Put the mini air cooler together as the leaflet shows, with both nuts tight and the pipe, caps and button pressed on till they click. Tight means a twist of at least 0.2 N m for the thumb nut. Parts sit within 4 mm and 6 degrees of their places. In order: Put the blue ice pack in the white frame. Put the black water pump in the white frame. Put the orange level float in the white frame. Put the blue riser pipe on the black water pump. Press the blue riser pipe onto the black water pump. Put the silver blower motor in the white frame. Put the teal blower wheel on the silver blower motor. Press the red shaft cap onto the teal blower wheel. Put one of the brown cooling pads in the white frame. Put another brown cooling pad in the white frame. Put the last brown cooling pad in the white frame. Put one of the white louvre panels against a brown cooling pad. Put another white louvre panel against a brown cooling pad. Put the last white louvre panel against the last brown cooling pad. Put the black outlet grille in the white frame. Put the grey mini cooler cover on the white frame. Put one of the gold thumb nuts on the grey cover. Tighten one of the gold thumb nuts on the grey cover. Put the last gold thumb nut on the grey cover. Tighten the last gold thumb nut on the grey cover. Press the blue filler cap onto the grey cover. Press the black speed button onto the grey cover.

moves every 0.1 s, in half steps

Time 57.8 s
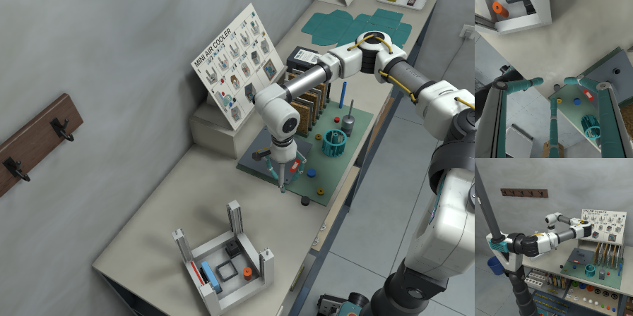C551 R525757433505600500519499598052t500467699i528516700m472516700e592678485

R579490635501510502500
R580490636501510502500
R580490636501508502500
R578490637503508501500
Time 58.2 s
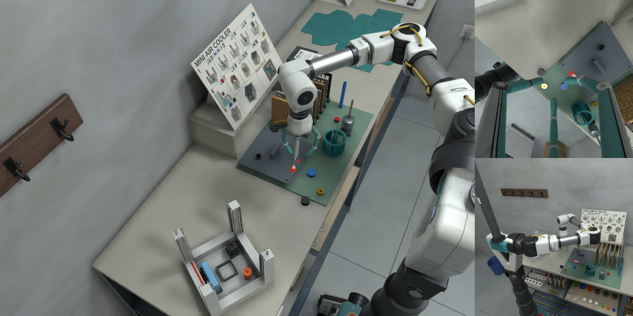C551 R538756457504600500525499597052t500467699i528516700m472516700e617677490

R578490637503508501500e624486500
R578490637503510501500
R580490636501510502500
R580490636500510500500
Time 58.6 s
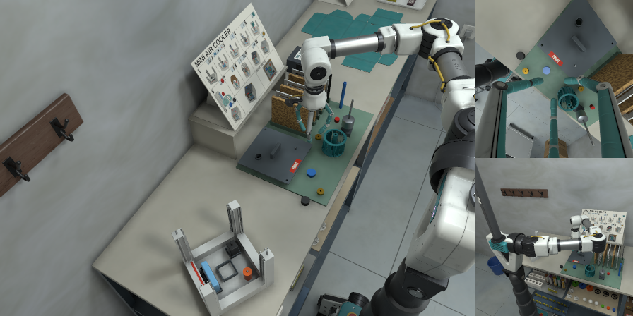C551 R552755481503600500530499595052t500467699i528516700m472516700e638675490

R580490636500508500500
R580490636503508501500
R580490636503508501500
R580488636503510501500
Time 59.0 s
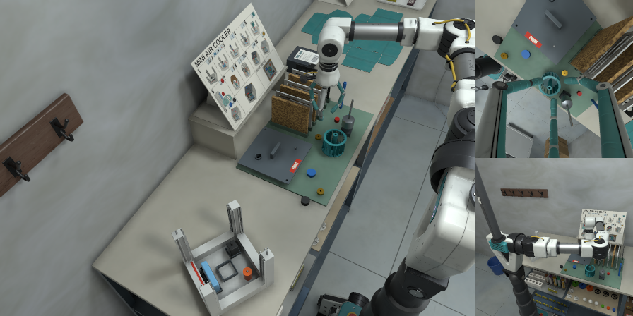C551 R564754502502600500534499594052t500467699i528516700m472516700e651675487

R578488637501510502500
R578490637501510502500
R578490637501508502500
R578488633503508501500
